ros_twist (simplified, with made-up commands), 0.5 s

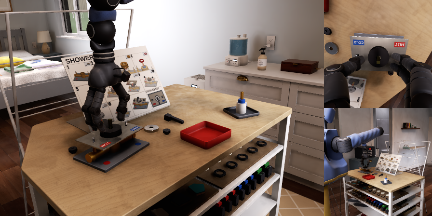R 786 109 110, 0 1 -100, 7 100 1, 70, tips 0 -47 177, 15 46 178, -15 46 178. Camera 233 694 420, 50 -80 -33, -85 -52 -4

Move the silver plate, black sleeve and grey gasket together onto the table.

twist: {linear: {x: -0.001, y: 0.001, z: -0.024}, angular: {x: 0.00, y: 0.00, z: 0.00}}
gripper: {position: 0.071}
thumb: {thumb_x: 0.000, thumb_y: 0.000, thumb_z: 0.000}
index: {index_x: 0.000, index_y: 0.000, index_z: 0.000}
middle: {middle_x: 0.000, middle_y: 0.000, middle_z: 0.000}
